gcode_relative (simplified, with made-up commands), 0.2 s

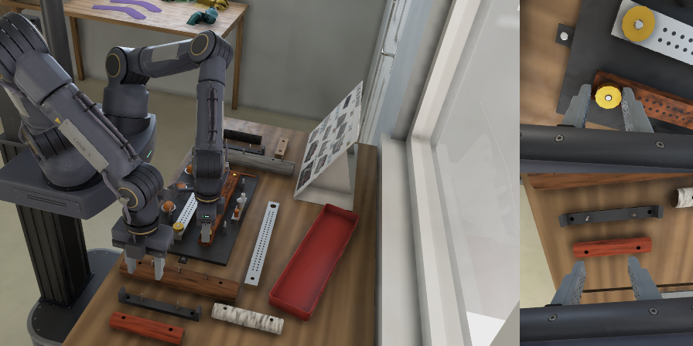R 378 -416 160, 0 0 -100, 100 0 0, 50. L 428 -148 42, 0 0 -100, -25 97 0, 36. Base. Camera 686 -1027 910, -12 80 -58, 97 21 9

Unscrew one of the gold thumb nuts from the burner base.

T2 G91 G1 X0.3 Y0.0 Z0.3 A0.0 B0.1 C-24.1 S35.8
